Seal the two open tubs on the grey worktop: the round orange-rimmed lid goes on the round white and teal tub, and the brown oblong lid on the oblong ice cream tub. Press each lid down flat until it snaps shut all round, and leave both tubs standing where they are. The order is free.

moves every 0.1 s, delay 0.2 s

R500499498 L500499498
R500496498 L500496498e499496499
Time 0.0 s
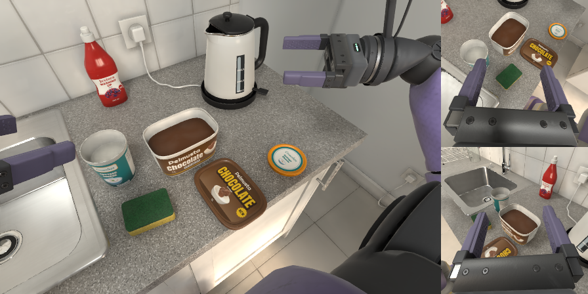C550 R520546333401507514513485598068e574569277 L454542290535550579591502459068e412561227

R500489498e495494503 L500490498e497486496
R500481498e493488504 L500482498e496477494
R499476498e495482504 L499476498e496472495
R499474498e496480504 L499474498e497471497
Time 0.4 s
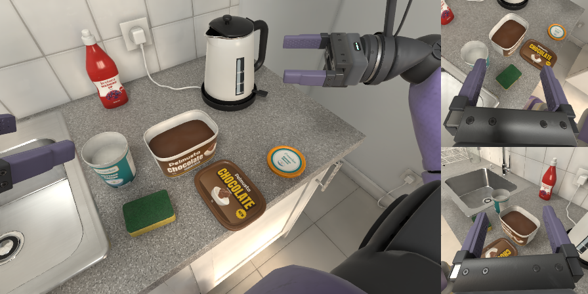C550 R520546333401507514513486598068e573571277 L454542290535550579591503459068e411561226

R500476498e496481504 L500476498e498473497
R500482498e496483502 L500482498e499478495
R500490498e496489501 L500490498e500486494
hold
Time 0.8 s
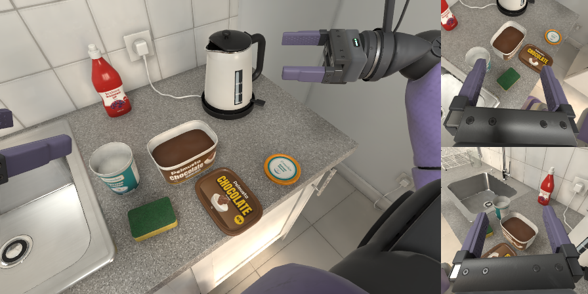C550 R520545334401507514513485598068e570573280 L453541291535550579591502459068e409558225

hold
L499499499
hold
hold
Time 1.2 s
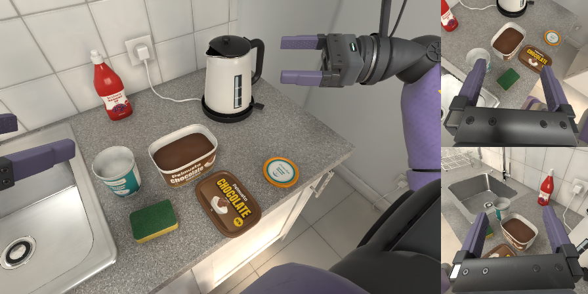C550 R520546334401507514513486598068e569573280 L453542291535550579591502459068e409557224

R498498498
R494493499499499503500
R488486499497498508500e501496506
R482478500493496513500e502493508
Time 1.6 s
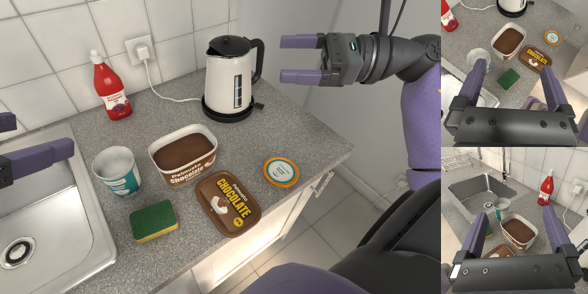C550 R519546334401506514513486598068e569573280 L453542291535550579591502459068e409557224

R478472501489495517500e502491511
R475468504483496521500e501489512
R474469509476496523500e501487513
R474474516469498523500e501484515
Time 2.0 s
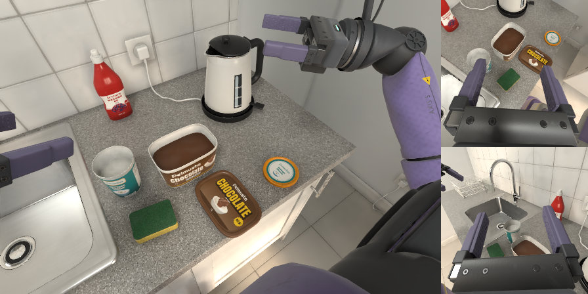C550 R510536335401487509508502600068e570570283 L453542291535550579591502459068e409557224

R475485526460501521500e502483515
R478502535452505517500e502481514
R482524542447510512500e503480512
R489549544443515505500e503479511
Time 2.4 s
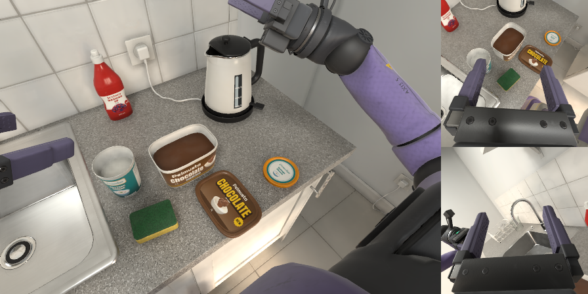C550 R499527345410463522499553585068e571563289 L453542291535550579591502459068e409557224

R499573540440519498500
R513590529441524493500
R530599514443528487500e504478506
R546599496447529482500e504479504
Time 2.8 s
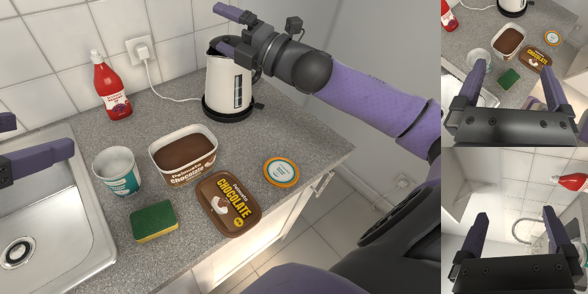C550 R496552364422497563507599514068e572555293 L453542291535550579591502459068e409557224

R556592479452529479500e504479503
R561576468459527479500
R558557463466524481500
R550540464473520483500
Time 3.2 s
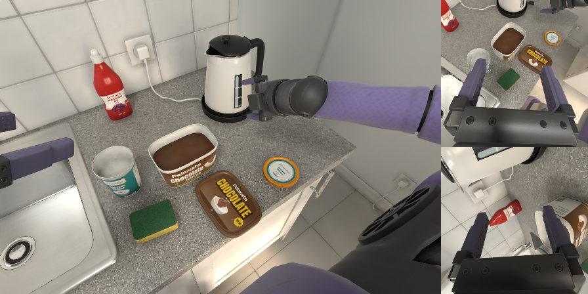C550 R516593361460564566519576438068e574545295 L453542291535550579591502459068e409557224

R538525470480515487500
R523513480488509492500
R510505490495504496500
hold
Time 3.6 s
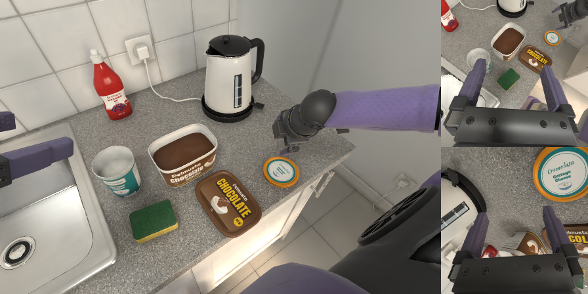C550 R535609349492589544512545411068e576540294 L453542291535550579591502459068e409557224

R500499498
hold
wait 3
R500498496
hold
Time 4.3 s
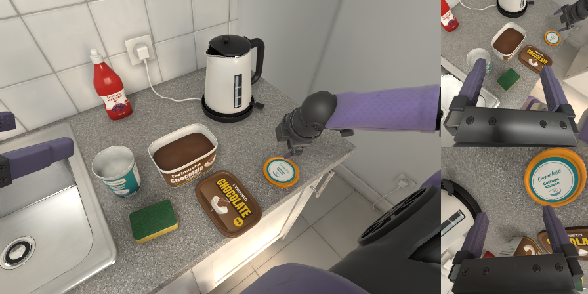C550 R536610347494591542511542410068e576540294 L453542291535550579591502459068e409557224

hold
hold
R500513498500500500462
R501528498e495524501
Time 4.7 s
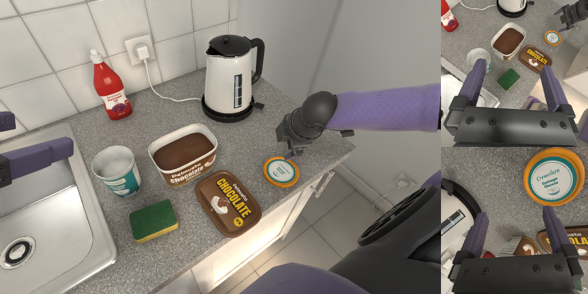C550 R536610347494591542511542410068e576539294 L453542291535550579591502459068e409557224

R501533497500499499500
R500531497
R500524497
R500515497
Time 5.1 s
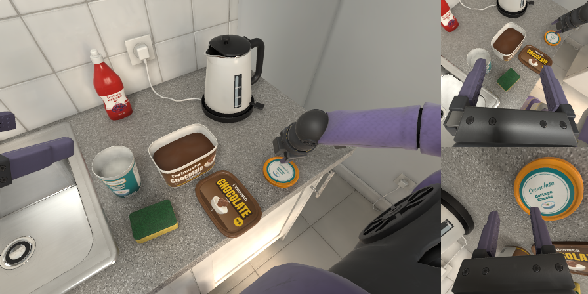C550 R537621347495591542512542410032e574547294 L453542291535550579591502459068e409557224

R500510498
R501507498
R503503494
R506501489
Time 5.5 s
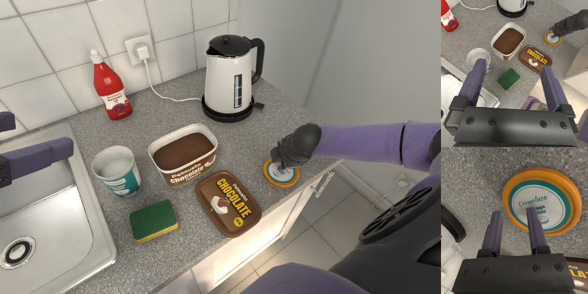C550 R537629347495591542513542410030e572553294 L453542291535550579591502459068e409557224

R508501488
R509502488
R508502487
R508501487
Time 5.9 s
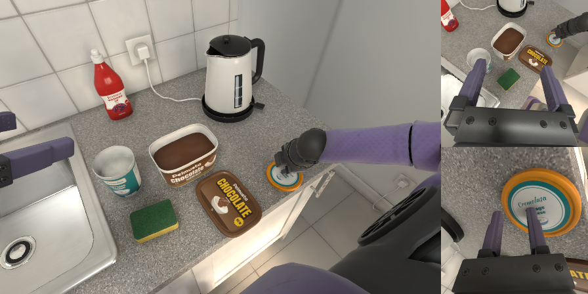C550 R539629343495591542512542410029e574551293 L453542291535550579591502459068e409557224

R505498491
R503494495501500500500
R502489494508500501500
R502487489515500502500
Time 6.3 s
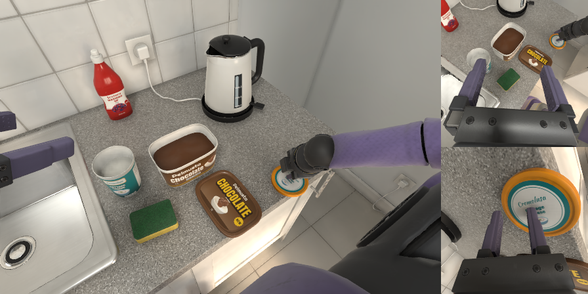C550 R541628340495591542512542410030e576548293 L453542291535550579591502459068e409557224

R502490484518499502500
R502494482518499503500
R502496482518499503500
R502497482519499503500
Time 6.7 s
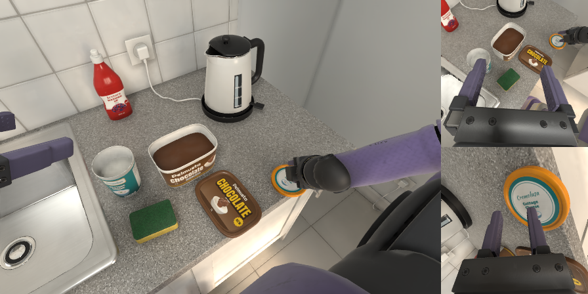C550 R542624335492579560512561421030e577542292 L453542291535550579591502459068e409557224

R503497481519499503500
R503497480519499503500
R502497481519499503500
R502497481519499503500
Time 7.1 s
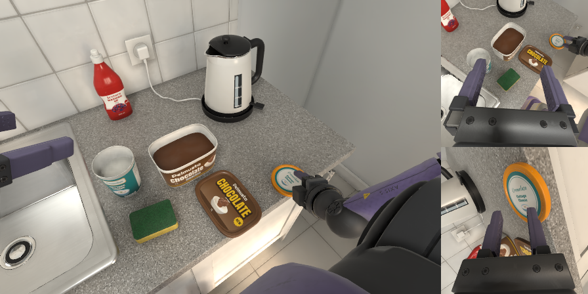C550 R544623327488559579509580441030e579546289 L453542291535550579591502459068e409557224

R502499482519499503500
R502502485519499503500
R502509490518499503500
R501515495518499503500
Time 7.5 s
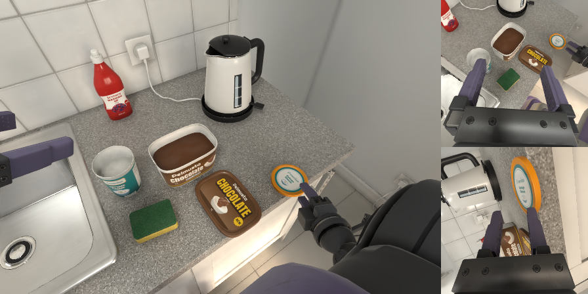C550 R545623320484534593505594467030e580557281 L453542291535550579591502459068e409557224

R500519498519499502500
R499520499517499502500
R499512499510500501500
R500503499503500500500
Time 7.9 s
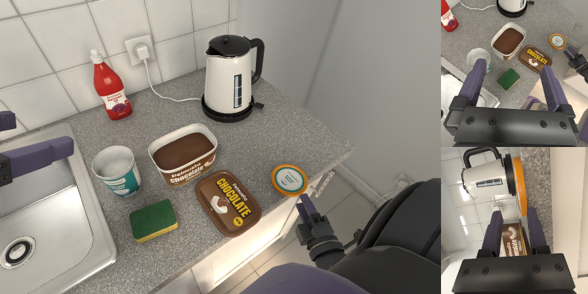C550 R545630318482506598501600494030e574572271 L453542291535550579591502459068e409557224

R501500500
hold
hold
hold
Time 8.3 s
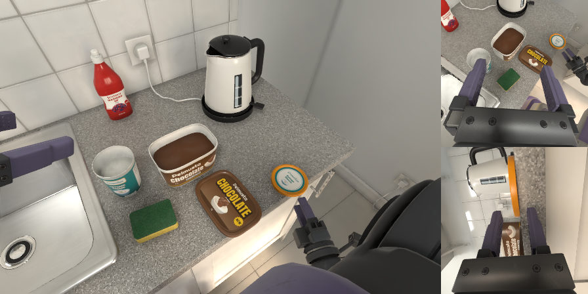C550 R545632318481500598500600500030e569578268 L453542291535550579591502459068e409557224

hold
hold
R500500499
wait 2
R500499499
hold
R499499503500500500493
R497499510
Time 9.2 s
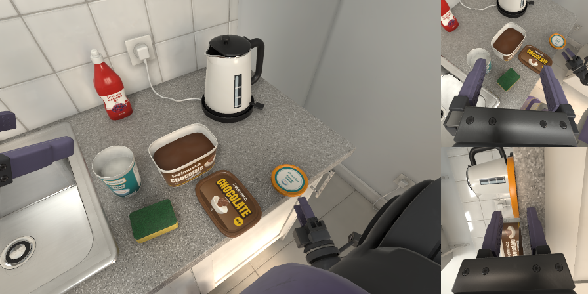C550 R545632319482500598500600500030e569578268 L453542291535550579591502459068e409557224

R496499513501501500500
R497500511
R499500506
hold
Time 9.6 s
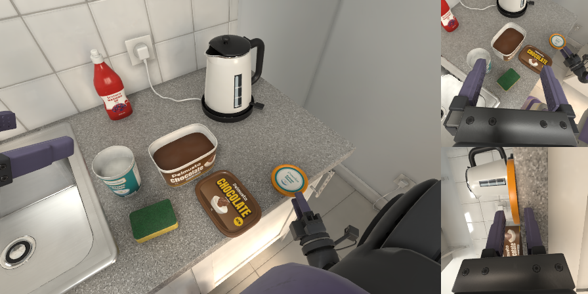C550 R544632323482500598500600500023e568579270 L453542291535550579591502459068e409557224

hold
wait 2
R499499499500500500494
hold
hold
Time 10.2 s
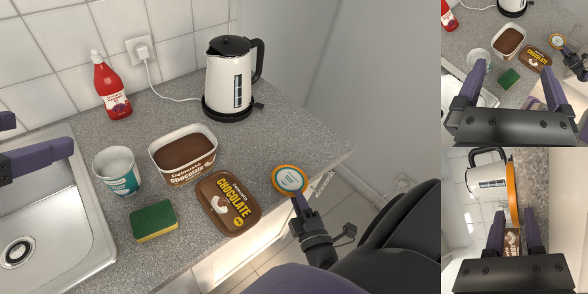C550 R544632324482500598500600500023e567579270 L453542291535550579591502459068e409557224

hold
R501499498500500500494
hold
R500499499500500500496
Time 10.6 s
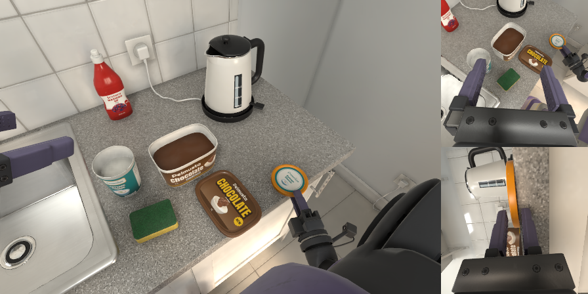C550 R544632324482500598500600500012e567579270 L453542291535550579591502459068e409557224

hold
hold
hold
R500496499500500500497
R500491499
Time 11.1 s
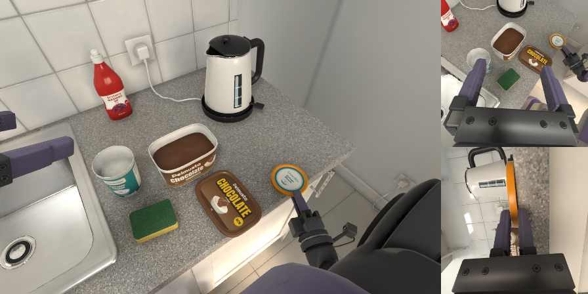C550 R544632324482500598500600500009e567579270 L453542291535550579591502459068e409557224

R495485498500499500500
R487480498500498500500
R476477499501496501500
R466477498501494501500
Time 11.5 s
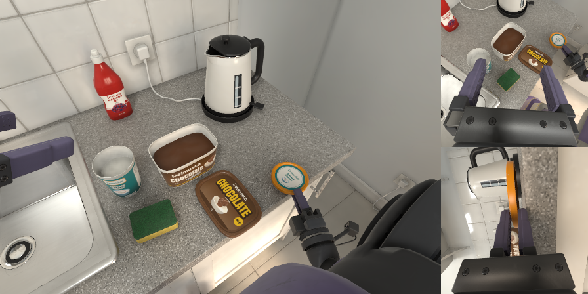C550 R543629324482500598500600500009e570576271 L453542291535550579591502459068e409557224

R459477498500493500500
R455477498500493500500
R453477497501493500500
R454477497501492500500
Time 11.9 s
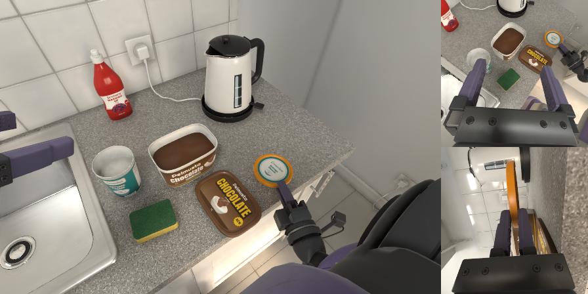C550 R529619324475501597500600499009e572572274 L453542291535550579591502459068e409557224

R454477497501492500500
R454477497501492500500e488507509
R454477497500492500500
R453477498500492501500
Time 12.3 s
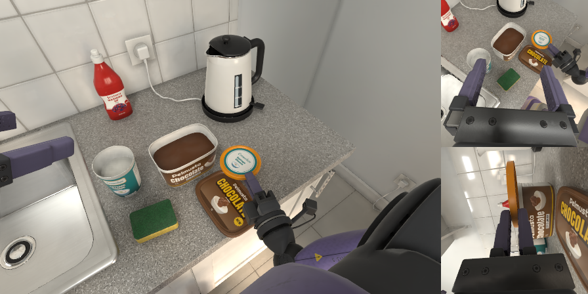C550 R509609323465500594500600500009e570574276 L453542291535550579591502459068e409557224

R453480498500493501500
R454485497500493500500
R454490496501492500500
R454496497501492500500
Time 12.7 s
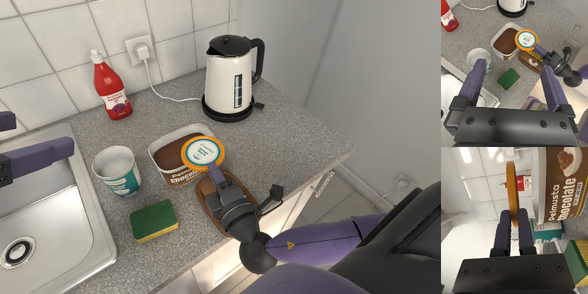C550 R489600323455500590500600499009e563579279 L453542291535550579591502459068e409557224

R455500497500493500500
R455502497500494500500
R455503497500493500500
R455503497499493500500e462504506
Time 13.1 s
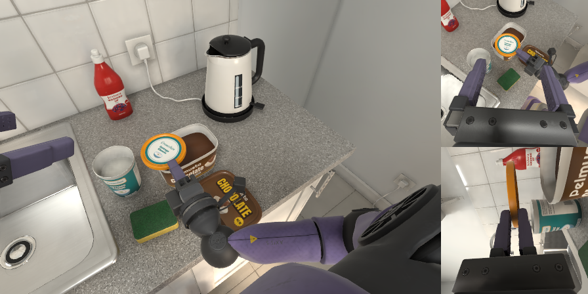C550 R470598322446500584500600500009e550586280 L453542291535550579591502459068e409557224

R459503497499494500500e464502506
R465502498500495500500
R476502498500496500500
R490501498
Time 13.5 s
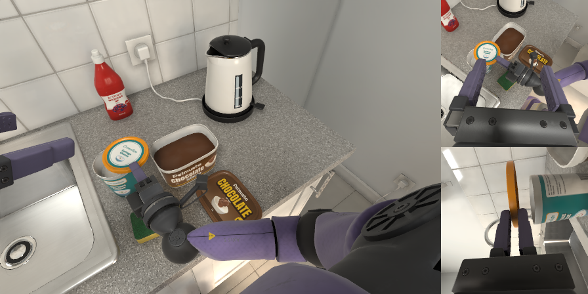C550 R451599321439500579500600500009e535588281 L453542291535550579591502459068e410557224

hold
hold
hold
hold
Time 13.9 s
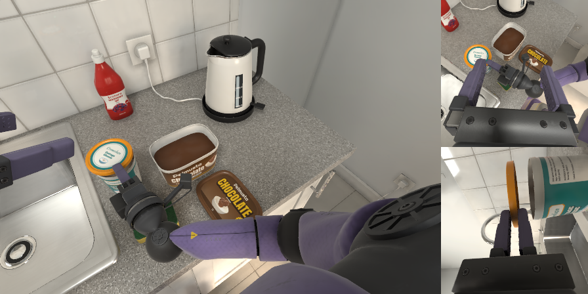C550 R444600321436500577500600500009e530589281 L453542291535550579591502459068e410557224

hold
R502499501
hold
hold
hold
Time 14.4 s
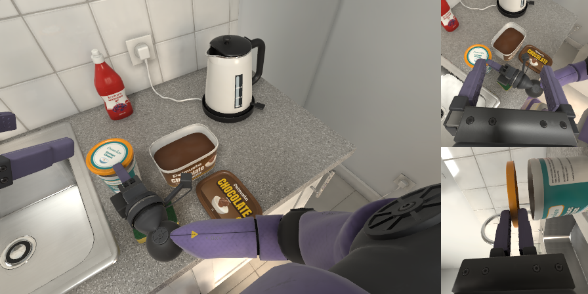C550 R444600321436500577500600500009e530588282 L453542291535550579591502459068e410557224

R502503499
R502507499
R502509499
R501509499
R501507499
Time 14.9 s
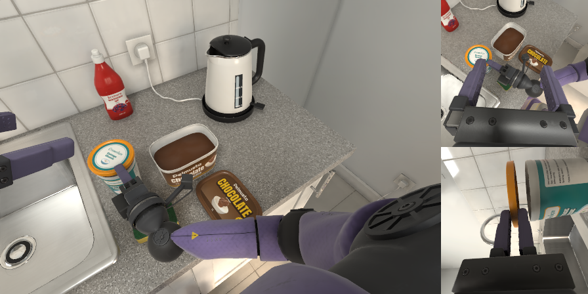C550 R445601321436500577500600500009e530589281 L453542291535550579591502459068e410557224

R501505499
hold
hold
hold
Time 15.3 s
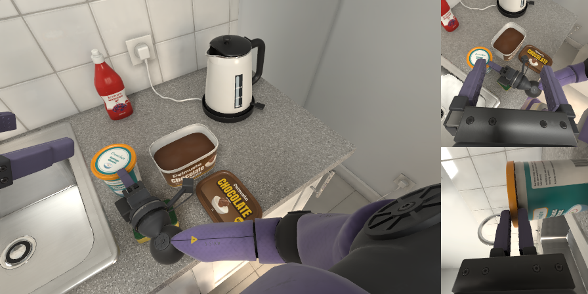C550 R445605321436500577500600500009e529589281 L453542291535550579591502459068e410557224

R501499499500500500521
hold
hold
hold
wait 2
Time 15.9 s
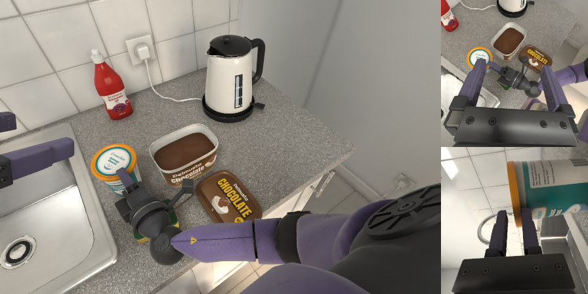C550 R445605321436500577500600500024e529589281 L453542291535550579591502459068e410557224

R503499498
R507499493
R507496492
R504490496
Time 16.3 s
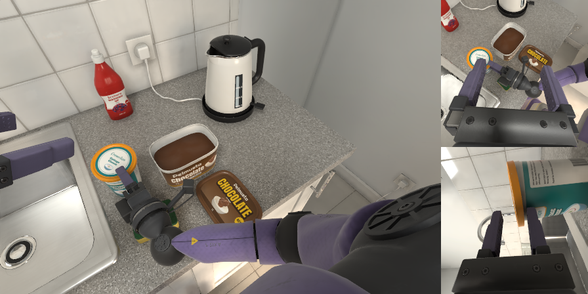C550 R445605320436500577500600500030e529589280 L453542291535550579591502459068e410557224

R501489500
R498494503
R496498504
R497499504
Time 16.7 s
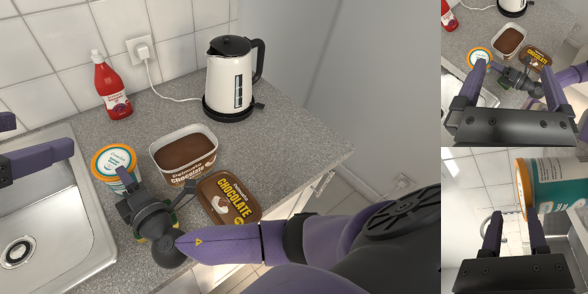C550 R446602319436500577500600500030e531589280 L453542291535550579591502459068e410557224

R499499503
R500499502
hold
R500499500
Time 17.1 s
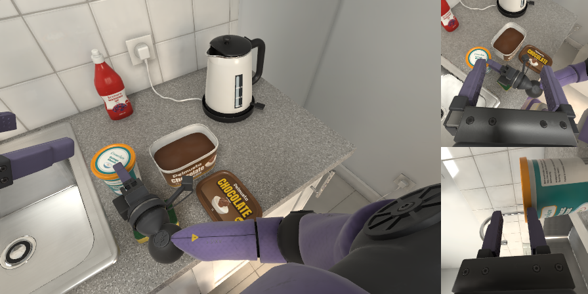C550 R445602321436500577500600500030e530589281 L453542291535550579591502459068e410557224

R502499498
R505498494
R506498493
hold
